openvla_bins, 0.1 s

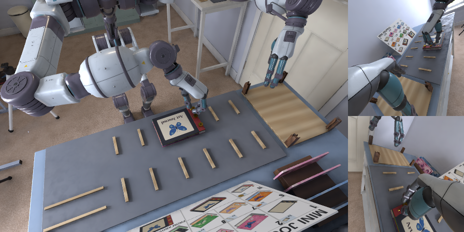R 77 -38 756, 3 60 80, 88 36 -31, 6, tips 21 43 153, 34 69 155, 8 70 154. L 390 -181 760, 3 60 80, 34 -76 56, 119, tips 22 14 152, 30 -130 154, 6 -130 154. Base. Camera 1449, -3 -60 -80

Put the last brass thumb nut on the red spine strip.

127 127 130 128 128 128 0 128 128 128 128 128 128 128 128 128 128 128 128 128 128 128 255 128 128 128 128 128 128 128 128 128 128 128 128
